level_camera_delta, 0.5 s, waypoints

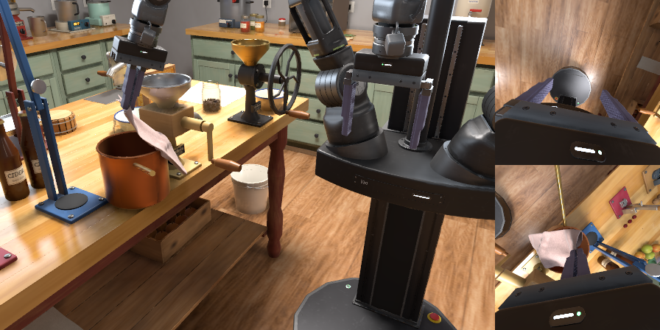R -281 300 925, -32 94 -10, -80 -32 -50, 3. L 238 281 689, 0 100 0, -86 0 51, 110. Camera 1427, 0 45 89, 100 0 0

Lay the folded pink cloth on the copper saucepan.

R445564471505486499497 L500500500
